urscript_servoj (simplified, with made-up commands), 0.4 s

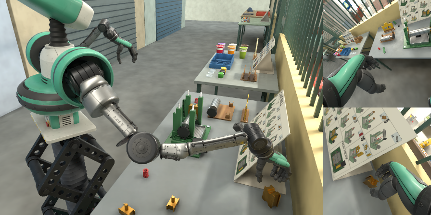R joints 17 50 24 65 47 -67 -19, 453 -669 115, -2 -1 -100, 96 -29 -2, 44, tips 15 17 124, 21 76 125, 4 76 125, -13 77 122, -28 78 109. L joints 40 54 -11 130 66 -98 25, 422 221 336, 0 -1 -100, -94 34 -1, 62, tips 15 -8 124, 21 -86 126, 4 -85 126, -12 -86 122, -28 -90 109. Torso joints 317. Base. Camera -225 -969 706, 54 72 -44, 80 -60 -1
right: servoj([0.2896, 0.8669, 0.4140, 1.1412, 0.8228, -1.1719, -0.3369])
right: rq_move(138)
right: set_thumb([0.015, 0.017, 0.124])
right: set_index([0.021, 0.076, 0.125])
right: set_middle([0.004, 0.076, 0.125])
right: set_ring([-0.013, 0.077, 0.122])
right: set_little([-0.028, 0.078, 0.109])
left: servoj([0.7013, 0.9402, -0.1904, 2.2603, 1.1490, -1.7124, 0.4371])
left: rq_move(89)
left: set_thumb([0.015, -0.008, 0.124])
left: set_index([0.021, -0.086, 0.126])
left: set_middle([0.004, -0.085, 0.126])
left: set_ring([-0.012, -0.086, 0.122])
left: set_little([-0.028, -0.090, 0.109])
set_torso([0.317])
set_base([0.000, 0.000, 0.0000])

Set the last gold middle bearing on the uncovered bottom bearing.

right: servoj([0.4384, 0.8614, 0.3287, 0.9628, 0.7954, -1.1016, -0.3570])
right: set_little([-0.028, 0.079, 0.109])
left: rq_move(90)
left: set_thumb([0.015, -0.009, 0.124])
left: set_index([0.022, -0.086, 0.126])
left: set_middle([0.004, -0.086, 0.126])
set_base([0.000, 0.000, -0.0002])
